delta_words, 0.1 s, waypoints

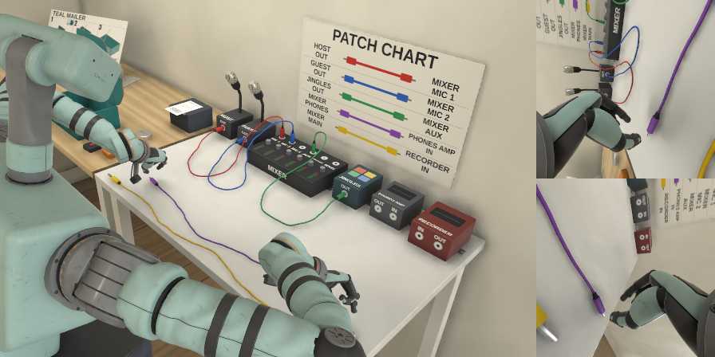R 182 724 662, 41 83 -38, 73 -5 68, 13, tips 13 21 105, 13 57 106, 5 37 62. L -316 725 1200, -30 83 48, -80 5 -60, 14, tips 13 -21 104, 13 -58 106, 5 -37 62. Base. Camera 1554, 2 53 85, 100 -3 0

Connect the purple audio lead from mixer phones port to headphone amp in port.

R down 25 near 3 tipaway 0 open 1t500500500i500500500m500499499 L down 23 near 3 tipaway 0t500500500i500500500m500500500 B499499500
